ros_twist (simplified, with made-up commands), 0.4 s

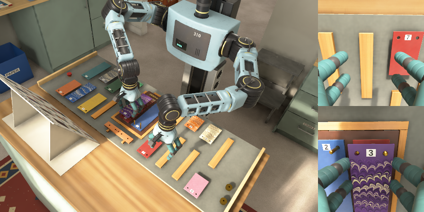R 494 -33 56, 0 1 -100, 0 -100 -1, 53, tips 19 -34 131, 19 35 131, -19 35 131, -19 -35 131. L 578 218 83, 0 0 -100, 1 -100 0, 63, tips 19 40 131, 19 -39 131, -19 -39 131, -19 39 131. Base. Camera 1044 506 862, -57 -40 -71, -63 78 6

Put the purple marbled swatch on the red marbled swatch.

right_twist: {linear: {x: 0.000, y: 0.000, z: -0.041}, angular: {x: 0.00, y: 0.00, z: 0.00}}
right_gripper: {position: 0.039}
right_thumb: {thumb_x: 0.000, thumb_y: 0.000, thumb_z: 0.000}
right_index: {index_x: 0.000, index_y: 0.000, index_z: 0.000}
right_middle: {middle_x: 0.000, middle_y: 0.000, middle_z: 0.000}
right_ring: {ring_x: 0.000, ring_y: 0.000, ring_z: 0.000}
left_twist: {linear: {x: 0.000, y: 0.000, z: 0.000}, angular: {x: 0.00, y: 0.00, z: 0.00}}
left_gripper: {position: 0.063}
left_thumb: {thumb_x: 0.000, thumb_y: 0.000, thumb_z: 0.000}
left_index: {index_x: 0.000, index_y: 0.000, index_z: 0.000}
left_middle: {middle_x: 0.000, middle_y: 0.000, middle_z: 0.000}
left_ring: {ring_x: 0.000, ring_y: 0.000, ring_z: 0.000}
cmd_vel: {linear: {x: 0.000, y: 0.000}, angular: {z: 0.000}}
